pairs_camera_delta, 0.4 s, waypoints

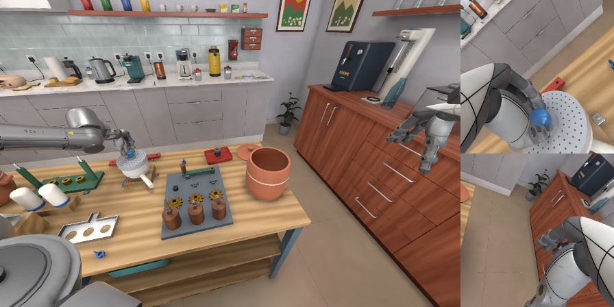R 435 -7 392, 0 79 62, 31 -59 75, 104, tips 9 -10 133, 25 112 135, 7 113 135, -11 113 131. L -460 -4 720, 0 79 61, 7 61 -79, 23, tips 15 -31 134, 26 -71 135, 6 -70 134, -11 -46 60. Base. Head 18 38. Camera 610, 0 -79 -62

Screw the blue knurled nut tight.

R: position x=+0 y=+0 z=+0 rotation rx=+0.0 ry=+0.0 rz=+0.1 | L: position x=-1 y=-1 z=+0 rotation rx=+0.1 ry=+24.1 rz=+18.3 grip=-15 thumb thumb_x=+3 thumb_y=-30 thumb_z=-12 index index_x=-2 index_y=+15 index_z=-5 middle middle_x=+1 middle_y=+12 middle_z=-5 ring ring_x=-1 ring_y=+0 ring_z=+0 | base forward=+0 left=+0 turn_left=+0.0
